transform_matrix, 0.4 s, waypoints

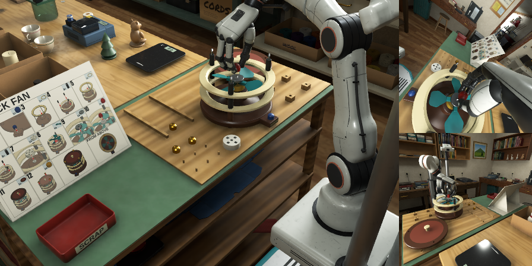R 564 -97 181, 0 0 -100, 19 98 0, 21, tips 21 45 176, 34 86 177, 9 88 177, -15 61 79, -31 59 72. Base. Camera -240 860 883, 56 -54 -62, -71 -70 -3
matrix: -0.982 0.189 0.004 0.564 0.189 0.982 -0.004 -0.097 -0.004 -0.003 -1.000 0.181; gripper: 0.021; thumb: 0.021 0.045 0.176; index: 0.034 0.086 0.177; middle: 0.009 0.088 0.177; ring: -0.015 0.061 0.079; little: -0.031 0.059 0.072
base: 0.000 0.000 0.000

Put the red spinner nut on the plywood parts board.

matrix: -0.799 0.601 0.006 0.604 0.601 0.799 -0.005 -0.032 -0.008 -0.001 -1.000 0.232; gripper: 0.006; thumb: 0.021 0.056 0.173; index: 0.033 0.083 0.177; middle: 0.009 0.083 0.176; ring: -0.014 0.060 0.079
